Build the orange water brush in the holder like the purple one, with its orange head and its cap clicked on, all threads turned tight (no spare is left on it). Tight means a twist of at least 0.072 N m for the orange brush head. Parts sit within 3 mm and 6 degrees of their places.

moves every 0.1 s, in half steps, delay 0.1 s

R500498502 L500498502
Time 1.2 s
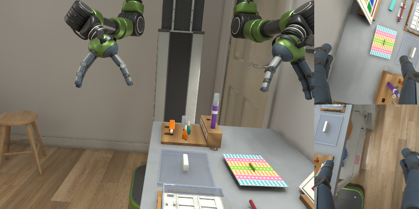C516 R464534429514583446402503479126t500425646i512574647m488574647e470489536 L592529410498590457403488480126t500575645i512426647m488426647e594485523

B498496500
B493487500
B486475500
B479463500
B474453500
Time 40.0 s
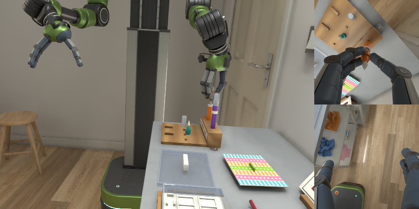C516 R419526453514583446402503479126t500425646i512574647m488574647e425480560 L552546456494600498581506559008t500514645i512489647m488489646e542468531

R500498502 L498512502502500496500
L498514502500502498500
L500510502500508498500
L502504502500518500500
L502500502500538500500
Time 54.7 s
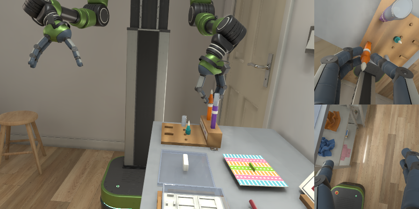C516 R419525453514583446402503479126t500425646i512574647m488574647e425480560 L550549455510599503407511466013t500516645i512485646m488486647e548474543

L500500502500508500500t500501500i500505500m500502500
L500498504500516500500t500499500i500501500
L500498504500526500500t500496499i500502499m500503499
L500500504500548500500t500492497i500503498m500505498
L500500504500572500500t500491496i500506497m500507497
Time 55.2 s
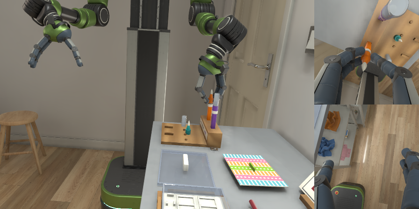C516 R419525453514583446402503479126t500425646i512574647m488574647e425480560 L550549455510599503404511473010t500515646i512488647m488488647e549474543

L500498504500598500500
L500498506500620500500m500508497
L502498506500634500500i500506498
L502498506502640500500t500493498
L502498506502642500500
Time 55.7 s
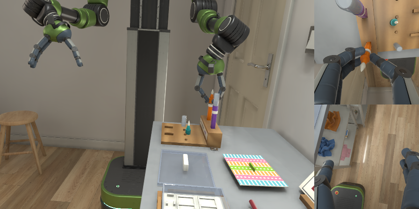C516 R419525453514583446402503479126t500425646i512574647m488574647e425480560 L551550456511599495407512536007t500513644i512489646m488489646e549470535

L502498506502642500500
L502498506502642500500
L502498504502642500500
L502498504502642500500
L502498502502642500500
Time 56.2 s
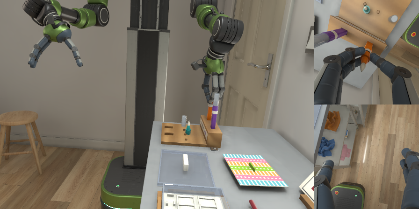C516 R419525453514583446402503479126t500425646i512574647m488574647e425480560 L551550456503599489476512596007t500513645i512489646m488489646e547466528

L504498502502644500500
L504498502502644498500
L504498502502644498500
L502498500502644498500
L502498500500642498500
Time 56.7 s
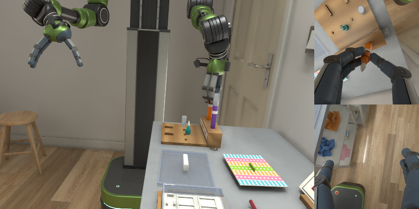C516 R419525453514583446402503479126t500425646i512574647m488574647e425480560 L552550456493599491558511580007t500513645i512489646m488489646e543468531

L502498500500642498500
L502498500500642498500
L502498498500644498500
L502498498500644498500
L500500500498644498500
